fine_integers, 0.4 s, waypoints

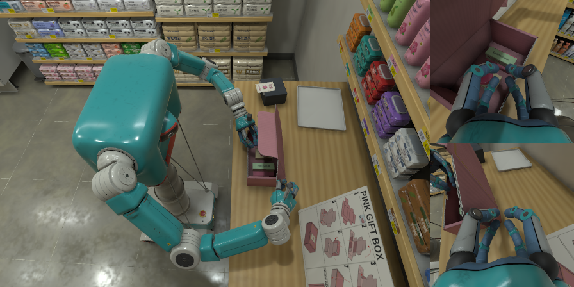R 562 -161 1003, 27 86 -44, 57 -51 -64, 16, tips 0 -15 123, 14 0 122, 0 14 122, -14 0 122. L 442 37 959, 44 -74 -51, -42 -67 61, 20, tips 0 17 124, 17 0 123, 0 -17 123, -16 0 123. Base. Camera 381 -563 1891, -9 54 -84, 99 9 -5
56175,-16142,100263,-20344,-4870,-6735,1605,0,-1522,12268,1438,0,12244,0,1423,12230,-1435,0,12238,44243,3721,95897,21926,-2695,7771,2033,0,1684,12353,1658,0,12311,0,-1689,12345,-1638,0,12331,0,0,0

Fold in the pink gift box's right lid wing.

51819,-11117,99800,-19665,-4852,-7135,2152,0,-1772,12378,1705,0,12345,0,1705,12321,-1702,0,12338,44383,3838,94369,22122,-2728,7780,2067,0,1697,12372,1629,0,12327,0,-1719,12370,-4746,0,12740,2,0,-1
